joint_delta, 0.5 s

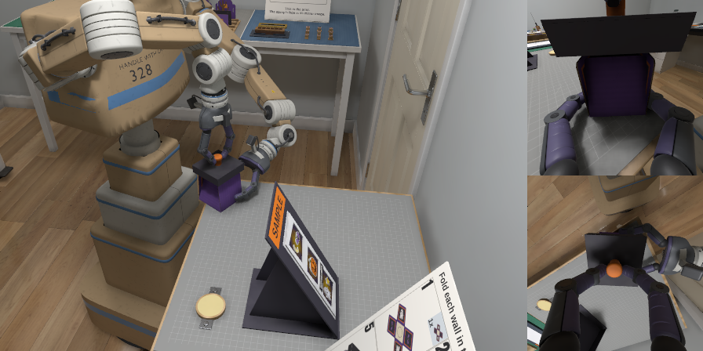R joints 122 18 -113 106 -70 23 105, 380 -163 133, 0 0 -100, 31 95 0, 19, tips 0 -19 146, 0 16 146. L joints 65 -11 -94 25 -35 59 121, 389 -144 21, -30 -92 -26, -95 31 0, 75, tips 0 48 146, 0 -43 147. Torso joints 443. Base. Camera 818 -936 727, -30 74 -59, 92 39 1

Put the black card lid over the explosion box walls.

R494500496493502498493485t500508497i500488496 L500500500500500500500485t500485499i500521497 B500500500
